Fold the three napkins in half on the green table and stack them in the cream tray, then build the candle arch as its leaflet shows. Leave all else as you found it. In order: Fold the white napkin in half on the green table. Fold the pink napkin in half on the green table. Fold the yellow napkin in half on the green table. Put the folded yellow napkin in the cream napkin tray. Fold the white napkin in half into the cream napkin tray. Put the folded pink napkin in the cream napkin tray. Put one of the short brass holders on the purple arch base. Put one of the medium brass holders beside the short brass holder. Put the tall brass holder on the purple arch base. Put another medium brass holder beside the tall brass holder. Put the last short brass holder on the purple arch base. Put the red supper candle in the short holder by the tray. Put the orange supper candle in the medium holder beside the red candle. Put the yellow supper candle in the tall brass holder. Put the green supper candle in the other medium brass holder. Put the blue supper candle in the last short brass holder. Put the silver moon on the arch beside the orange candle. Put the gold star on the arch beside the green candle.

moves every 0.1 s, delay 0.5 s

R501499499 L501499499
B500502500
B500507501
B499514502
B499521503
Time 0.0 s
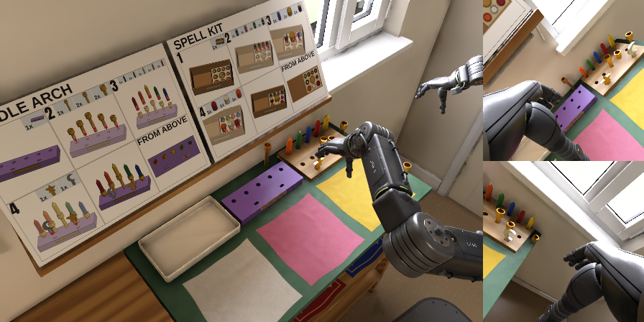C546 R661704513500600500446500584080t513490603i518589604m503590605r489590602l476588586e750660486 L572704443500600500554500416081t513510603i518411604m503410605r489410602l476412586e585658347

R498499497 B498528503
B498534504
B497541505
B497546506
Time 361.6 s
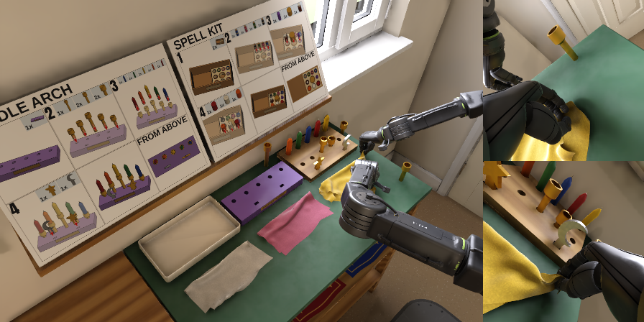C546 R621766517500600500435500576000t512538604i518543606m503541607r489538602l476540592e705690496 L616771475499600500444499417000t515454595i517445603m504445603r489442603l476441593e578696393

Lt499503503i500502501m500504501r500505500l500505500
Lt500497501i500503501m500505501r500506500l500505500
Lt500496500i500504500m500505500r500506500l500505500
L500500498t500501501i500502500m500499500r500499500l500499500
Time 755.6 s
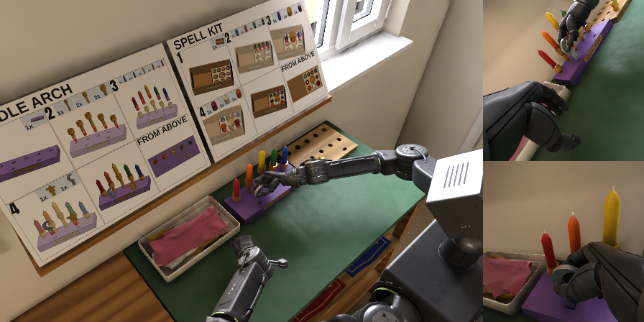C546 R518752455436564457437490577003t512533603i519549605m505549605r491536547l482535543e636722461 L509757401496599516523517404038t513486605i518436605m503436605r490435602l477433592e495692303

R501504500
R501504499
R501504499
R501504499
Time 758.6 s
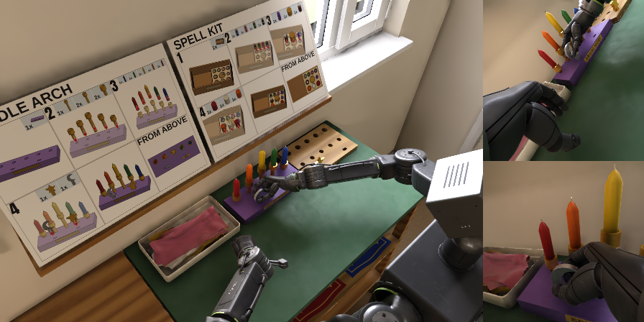C546 R518757455436564457437490577011t513529604i519554605m505553605r491536547l482535543e636725460 L509757401496599516523517404038t513486605i518436605m503436605r490435602l477433592e495692303

R512475509r500500502l500500501
R516468511l500500501
R514471510l500500501
R510481506l500500501
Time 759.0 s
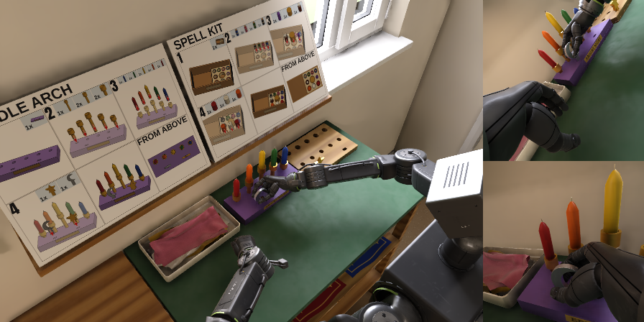C546 R518757455436564457437490577016t513525605i519553605m505554605r492534552l482533547e636725460 L509757401496599516523517404038t513486605i518436605m503436605r490435602l477433592e495692303

Rl500500501
Rl501500502
hold
hold
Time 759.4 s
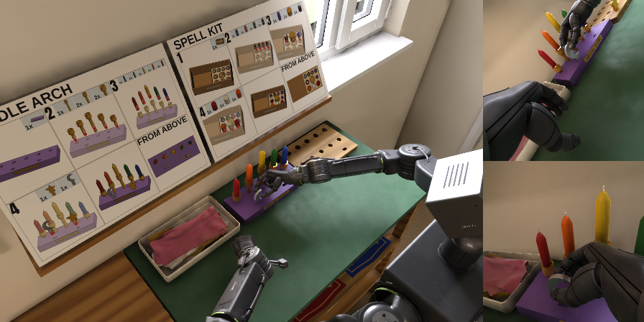C546 R521751457436564457437490577016t513525604i520554605m505554605r492534555l482533548e639721462 L509757401496599516523517404038t513486605i518436605m503436605r490435602l477433592e495692303

R511495504502500497500t500498500i500501500m500501500
R520491509505500494500i500502500m500502500
R528490513507500492500t500498500
R531491516508500491500t500498500m500502500e521474507
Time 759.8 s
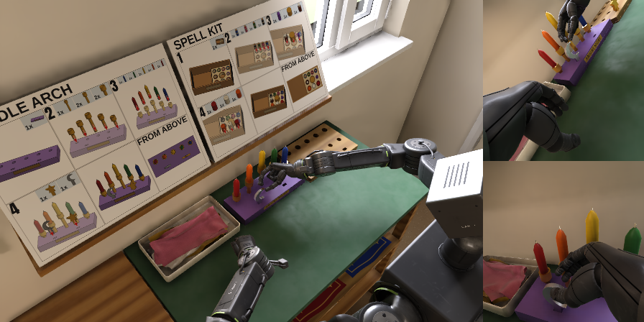C546 R523746459436564457437490577016t513525604i520554605m505554605r492534555l482533550e641718464 L509757401496599516523517404038t513486605i518436605m503436605r490435602l477433592e495692303

R533494519509500490500t500499500
R534496522509500489500t500499500i500501500
R536497524510500488500t500499500m500501500
R537497526510500488500t500498500i500502500m500501500
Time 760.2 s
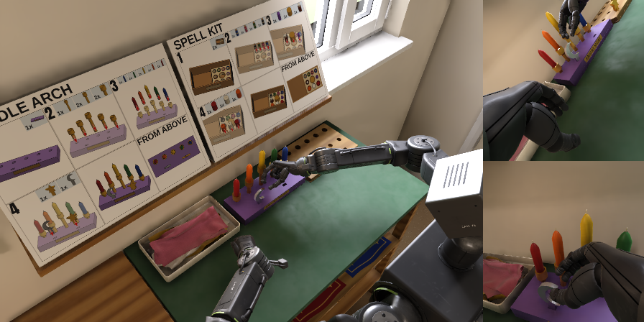C546 R527745461439568459437490577019t513523604i520556605m505555605r492534555l482533550e643716464 L509757401496599516523517404038t513486605i518436605m503436605r490435602l477433592e495692303

R539498527510500487500i500501500m500501500
R539498528511500487500i500501500m500501500
R539498528511500487500m500501500
R538499529512501486500
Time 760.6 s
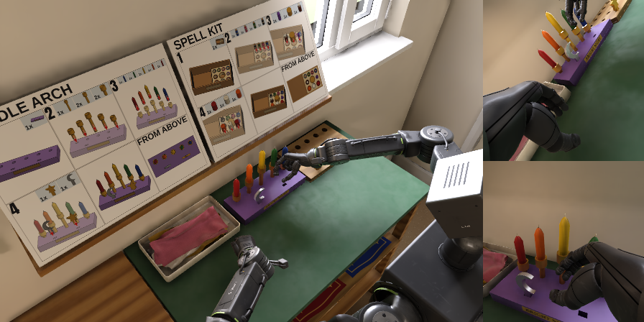C546 R538744468447578466436489576022t512522604i520557606m505557605r492534555l482533550e651708466 L509757401496599516523517404038t513486605i518436605m503436605r490435602l477433592e495692303

R535499529512501486500e516487498
R532500528512501486500e512489498
R529501526512501487500e508489499
R527502525511501487500
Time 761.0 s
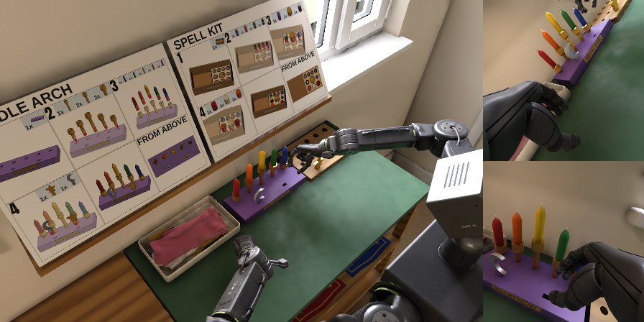C546 R551743477459588477435489575025t512520604i520558606m505558605r492534555l482533550e659703467 L509757401496599516523517404038t513486605i518436605m503436605r490435602l477433592e495692303

R525504522511501488500
R522505520510501489500
R518511516507501492500
R515516513504500495500
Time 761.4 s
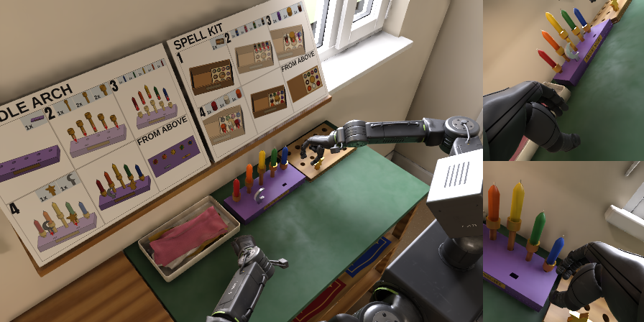C546 R563744487473596489433489574025t512520604i520558606m505559605r492534555l482533550e665699466 L509756401496599516523517404038t513486605i518436605m503436605r490435602l477433592e495692303

R510514508
hold
R502502500
hold
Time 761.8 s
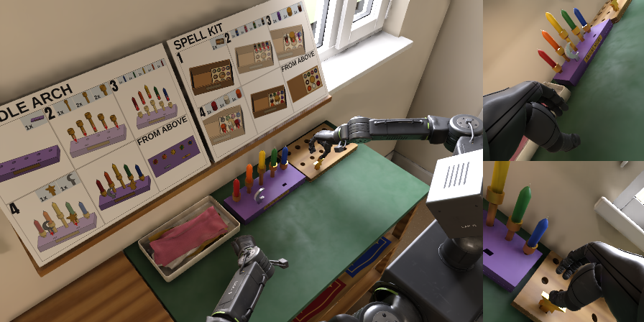C546 R571745495486599501433489573025t512520604i520558606m505559605r492534555l482533550e668697465 L509757401496599516523517404038t513486605i518436605m503436605r490435602l477433592e495692303

hold
hold
Rt500501500i500499500m500499500
R500502499
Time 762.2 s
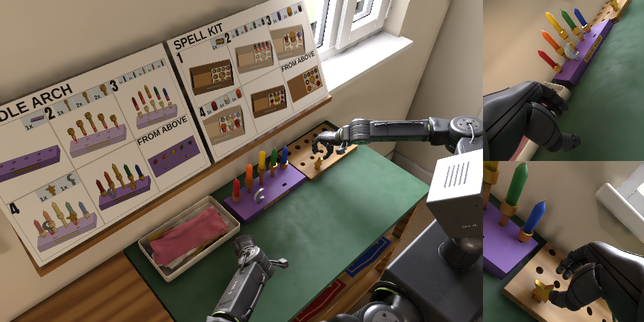C546 R574750498489599503432490573025t512520604i520558606m505559605r492534555l482533550e669698465 L509757401496599516523517404038t513486605i518436605m503436605r490435602l477433592e495692303

R500504499
R500506499
R500506499
R501507499
R501507499
R501507499t500501500i500499500m500499500
R500507499501500500500
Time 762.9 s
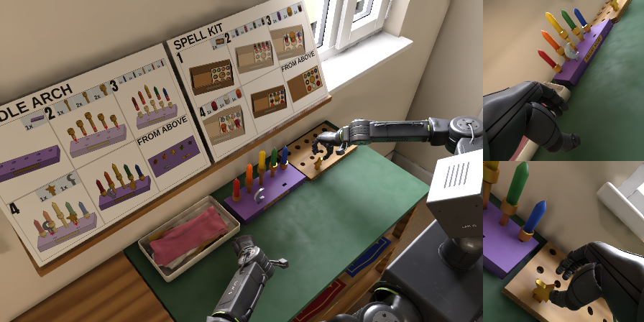C546 R574750498489599504432490573024t512521604i520557606m505558605r492534555l482533550e669698465 L509757401496599516523517404038t513486605i518436605m503436605r490435602l477433592e495692303

R500507499
R500507499
R500507499
R501507499
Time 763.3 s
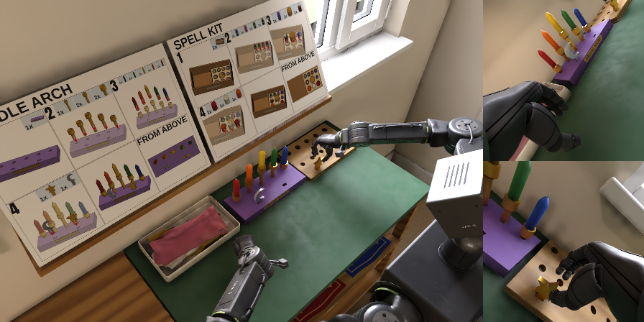C546 R574753498489599503433490573023t512521604i520557606m505558605r492534555l482533550e669699465 L509757401496599516523517404038t513486605i518436605m503436605r490435602l477433592e495692303

R501507499
R501506500
hold
hold
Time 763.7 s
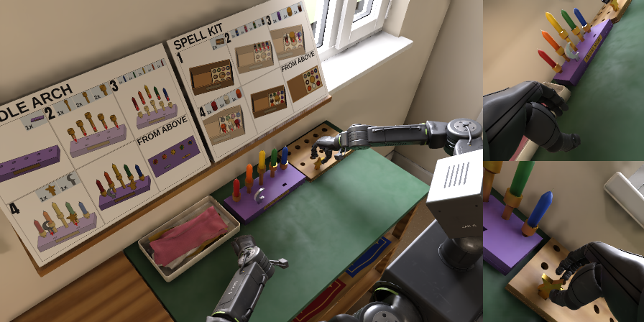C546 R574756498489599504432489573022t513522604i520557606m505557605r492534555l482533550e668701465 L509757401496599516523517404038t513486605i518436605m503436605r490435602l477433592e495692303

R500500499
hold
hold
hold
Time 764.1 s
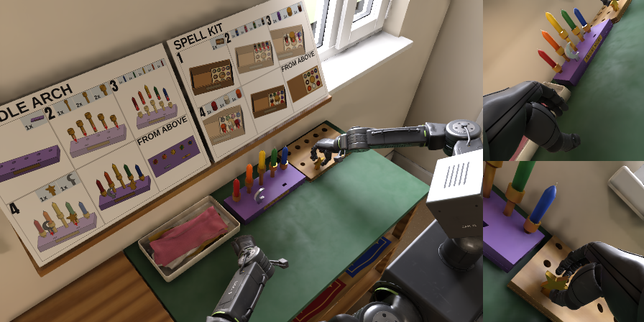C546 R574758498489599504432490573022t513522604i520556606m505557605r492534555l482533550e668702465 L509757401496599516523517404038t513486605i518436605m503436605r490435602l477433592e495692303

Rt500501500i500498500m500499500
Rt500506499i499496499m500497499r500500499l500500499
Rt500501500i500499500m500499500r500500501l500500499
Rt500506499i500497499m500497499r500500499
Rt500500501i500499500m500499500r500500501l500500501
Rt500501500
Rt501506498i499497499m500497499r500500499l500500499
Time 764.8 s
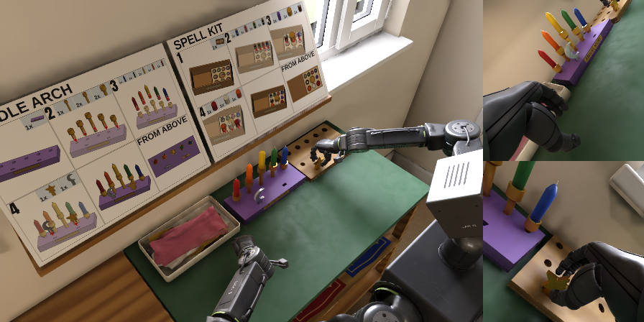C546 R574758498489599504432489573021t513522604i520556606m505556605r492534555l482533550e668702465 L509757401496599516523517404038t513486605i518436605m503436605r490435602l477433592e495692303

Rt500501499i500501500m500500501r500501500l501500500
Rt500504499i500499500m500499500r500500499l500500499
Rt499497502i501501501m500500501r500500501l500500501
Rt500498501i500501501m500499500
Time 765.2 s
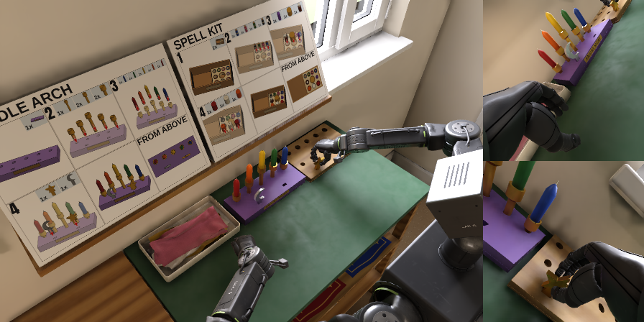C546 R574758498489599504432489573014t513526604i520553605m505554605r492534556l482533550e668702465 L509757401496599516523517404038t513486605i518436605m503436605r490435602l477433592e495692303

Rt500505499i500497500m500496499r500500499l500500499
Rt500501500i500499500m500499500r499500500l501500500
Rt500505499i500497499m500498499r500500499l500500499
Rt501509497i499496498m500496498r500500498l500500498
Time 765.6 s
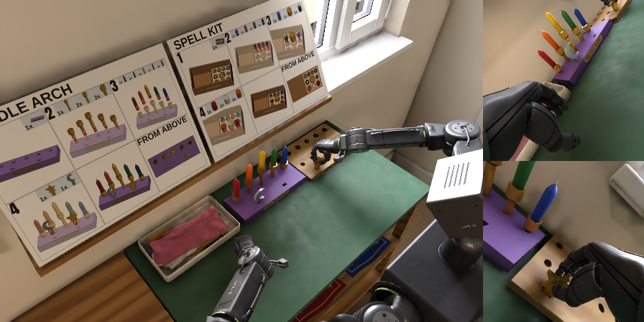C546 R574758498489599504432489573010t513530603i520552605m505553605r492534555l482533550e668702465 L509757401496599516523517404038t513486605i518436605m503436605r490435602l477433592e495692303

Rt501513496i499494498m500494498l501500498
Ri499494498r500500498l501501498
Rr500500498l501501498
Rt501511496i499493498m499494497r500500498
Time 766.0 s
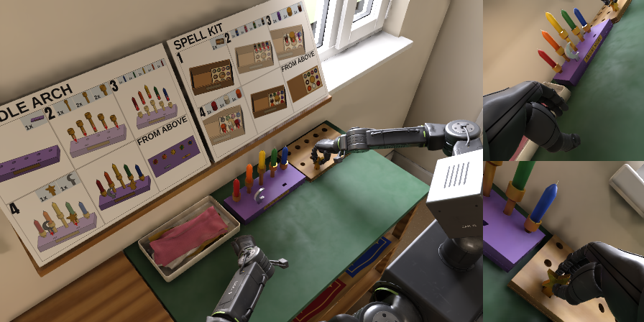C546 R574758498489599504432489573007t513530604i520551605m505550605r491534555l482533550e668702465 L509757401496599516523517404038t513486605i518436605m503436605r490435602l477433592e495692303

Rr500500498l500500498
Rr500500498l500500498
hold
Rr500501498l500500498
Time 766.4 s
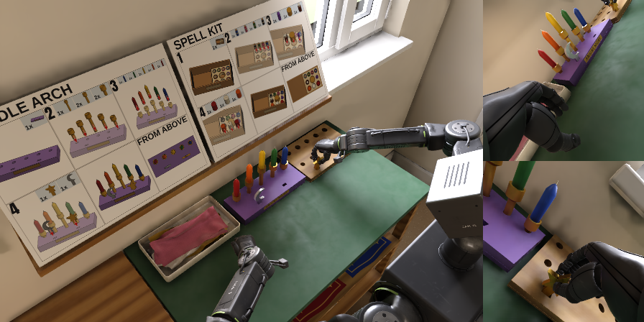C546 R574758498489599504432489573003t513533604i520550605m506549605r492534553l483533547e668702465 L509757401496599516523517404038t513486605i518436605m503436605r490435602l477433592e495692303

hold
hold
R501496499
R501492499r500501499l500501500
R501489499
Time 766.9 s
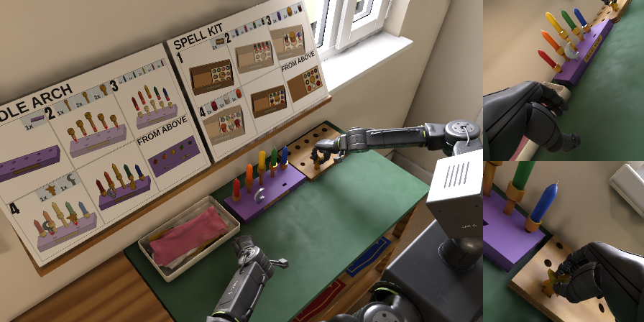C546 R574758498489599504432489573003t513533604i520549605m505549604r492534549l482534544e668702465 L509757401496599516523517404038t513486605i518436605m503436605r490435602l477433592e495692303

R501488500
R501487500
R500486499
R497484496
R492483492
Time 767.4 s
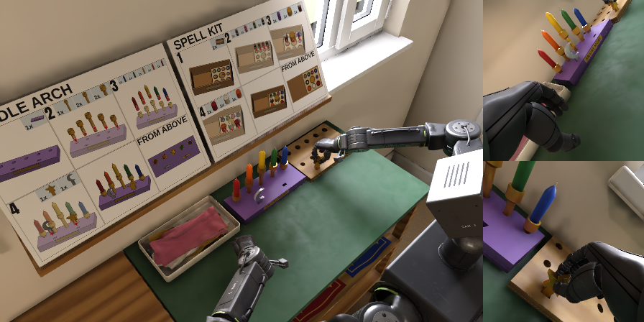C546 R574757498489599504433489573003t513533604i520549605m505549604r492535548l482534543e668701465 L509757401496599516523517404038t513486605i518436605m503436605r490435602l477433592e495692303

R488483488e489492503
R484486486
R480490483
R477494481
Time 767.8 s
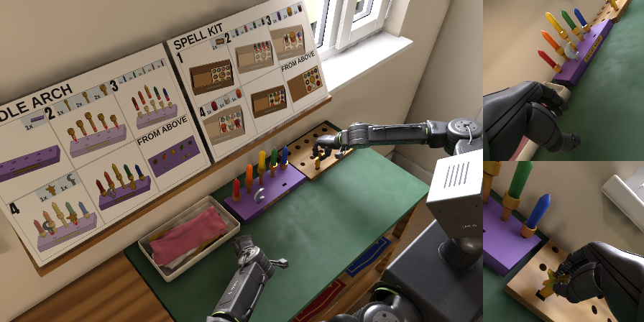C546 R574753498489599504433489573003t513533604i520549605m505549604r492535548l482535543e668700465 L509757401496599516523517404038t513486605i518436605m503436605r490435602l477433592e495692303

R474496479
R473497478
R472498477
R472498477e471500502
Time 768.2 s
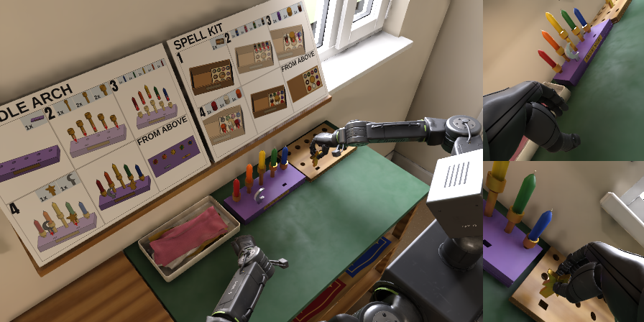C546 R570748495489599504433489573003t513533604i520549605m505549604r492535548l482535543e666698466 L509757401496599516523517404038t513486605i518436605m503436605r490435602l477433592e495692303

R472500477e470499502
R473502478
R475504479
R477503481
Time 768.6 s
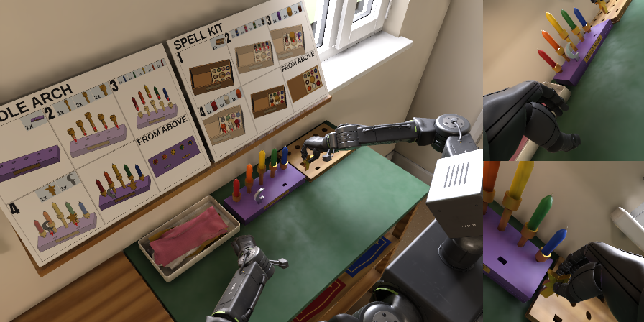C546 R561747488489599504433490573003t513533604i520549605m505549604r492535548l482535543e659698467 L509757401496599516523517404038t513486605i518436605m503436605r490435602l477433592e495692303

R479503482
R482503484
R488502489t500511495m500494498r499501499l500501499
R494500494
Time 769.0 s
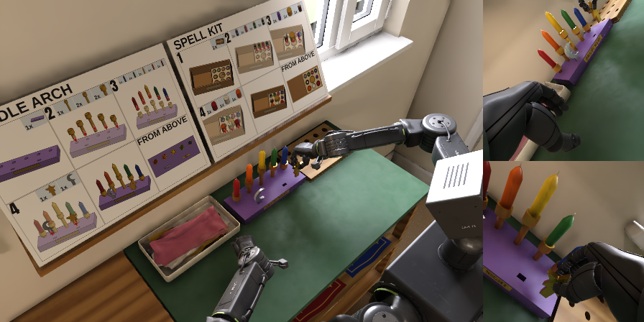C546 R550748480489599504433490573003t513533604i520549605m505549604r492535548l482535543e647698467 L509757401496599516523517404038t513486605i518436605m503436605r490435602l477433592e495693303

hold
hold
hold
R500501501500501501500
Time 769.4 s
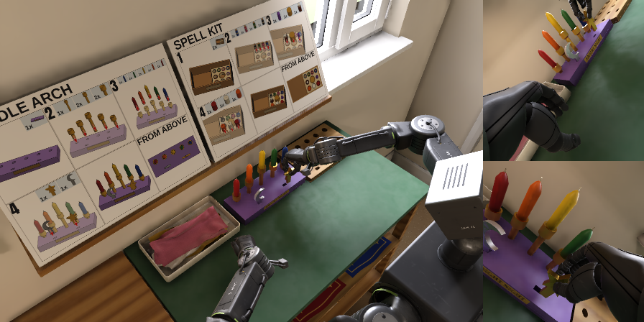C546 R544749475489599504432490573003t513533604i520549605m505549604r492535548l482535543e641699467 L509757401496599516523517404038t513486605i518436605m503436605r490435602l477433592e495693303

R499503501501502501500
R499504502502502500500
R499504502502502500500
R499504502502502500500
R499503501502502500500
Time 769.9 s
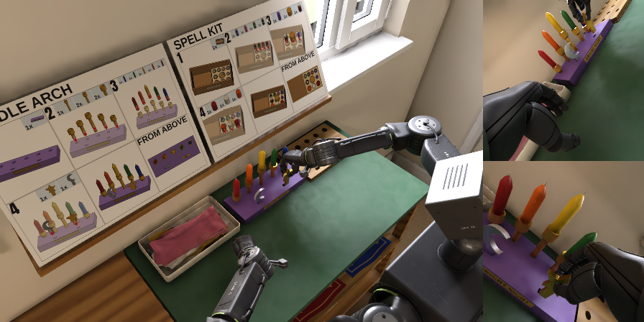C546 R543749474489599504433489573003t512533603i520549605m505549605r491536547l481536542e639699467 L509757401496599516523517404038t513486605i518436605m503436605r490435602l477433592e495693303

R499502501
R500501500
hold
hold
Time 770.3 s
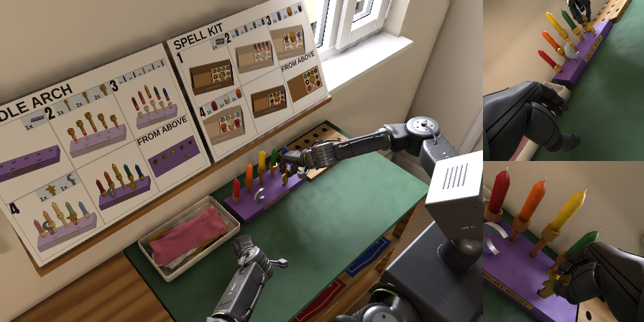C546 R542750475489599506435488575003t512533603i520549605m505549605r491536547l481536542e638700467 L509757401496599516523517404038t513486605i518436605m503436605r490435602l477433592e495693303

hold
R501500500
R501501500
R501503499
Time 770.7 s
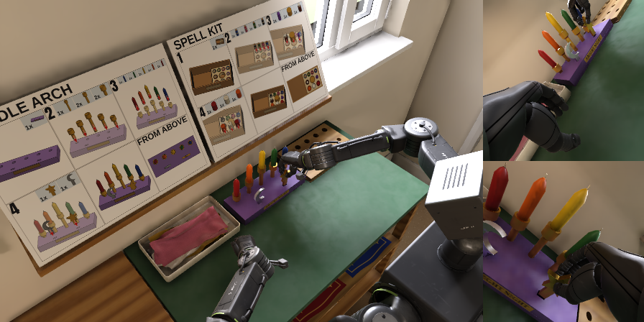C546 R542751476489599508435487575003t512533603i520549605m505549605r491536547l481536542e637701466 L509757401496599516523517404038t513486605i518436605m503436605r490435602l477433592e495693303

R501504499
R501504499
R501504500
R501504500
R501504500
R501504500
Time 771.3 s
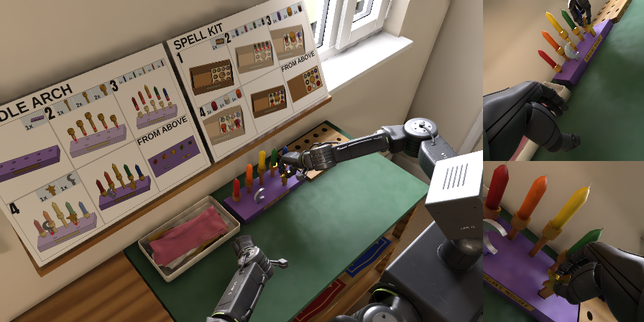C546 R542752476489599508435487575003t512533603i520549605m505549605r491536547l481536542e637701466 L509757401496599516523517404038t513486605i518436605m503436605r490435602l477433592e495693303

R501504499
R501504499
R501504499
R501504500
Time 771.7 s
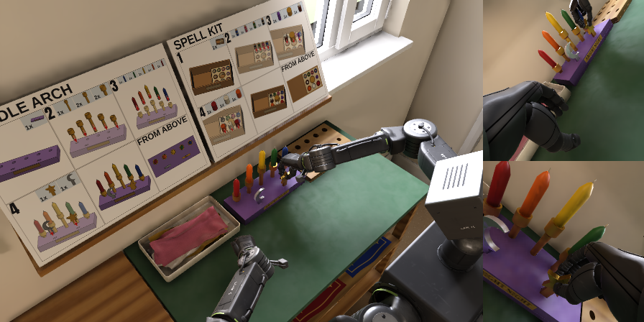C546 R542754476489599508435487575003t512533603i520549605m505549605r491536547l481536542e637702466 L509757401496599516523517404038t513486605i518436605m503436605r490435602l477433592e495693303

R501504500
R501504500
R501504499
R501504499
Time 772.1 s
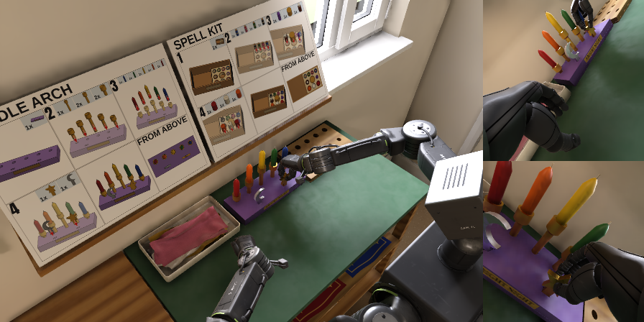C546 R542755476489599508435487575003t512533603i520549605m505549605r491536547l481536542e637703466 L509757401496599516523517404038t513486605i518436605m503436605r490435602l477433592e495693303

R501504499
R501504500
R501499500
hold
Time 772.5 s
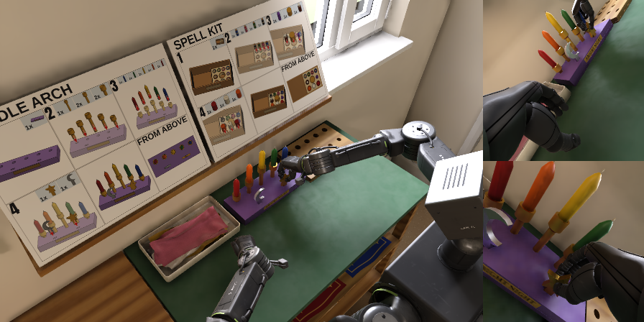C546 R542757476489599508435487575003t512533603i520549605m505549605r491536547l481536542e637704466 L509757401496599516523517404038t513486605i518436605m503436605r490435602l477433592e495693303

Rt502511497m500493497
hold
hold
hold
